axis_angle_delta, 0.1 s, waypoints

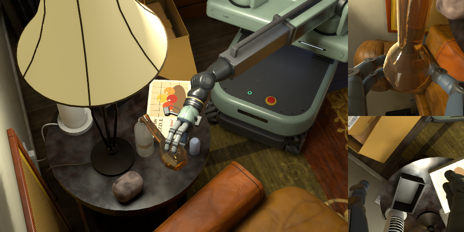R 521 -422 789, 0 0 -100, 0 100 0, 126, tips 0 -75 146, 12 74 147, -12 74 147. L 897 -72 782, 96 6 -26, -26 6 -96, 68, tips 0 46 146, 12 -39 147, -12 -40 147. Camera 1704 341 2279, -51 -26 -82, -44 90 -1

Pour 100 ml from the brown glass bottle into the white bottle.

right position: -0.1 0.0 0.0; rotation: -1.00 0.09 0.02 0.1
left position: 0.0 0.0 0.3; rotation: -0.99 0.15 -0.01 0.3; gripper: 5.4; thumb: 0.0 -2.9 -0.5; index: 0.0 2.1 -0.4; middle: 0.0 2.1 -0.3
